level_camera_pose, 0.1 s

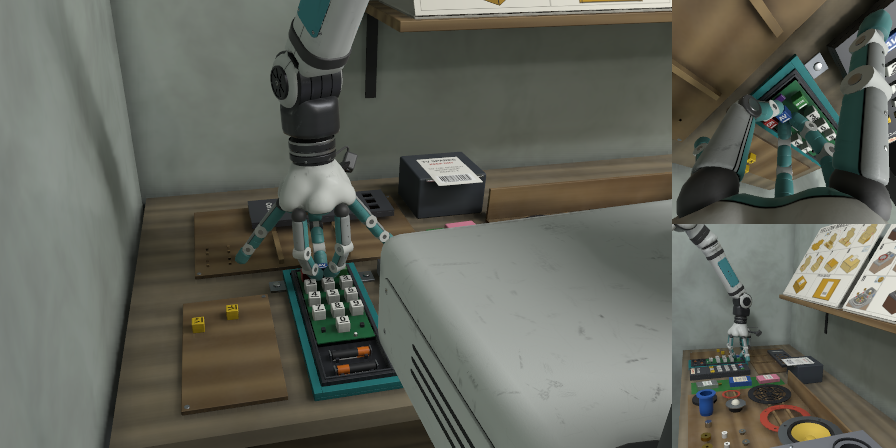R -19 432 716, 7 99 -9, 14 -10 -99, 14, tips 0 -15 146, 104 -34 137, 8 12 147, -9 13 147, -108 -35 134. Base. Camera 1289, 0 46 89, 100 0 0
R495608429507599491514490401014t500500500i500500500m500500500r500500500l500500500 B500500500

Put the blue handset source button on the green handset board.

R495607429507599491514490402000t500503499i503499497m500497499r501497499
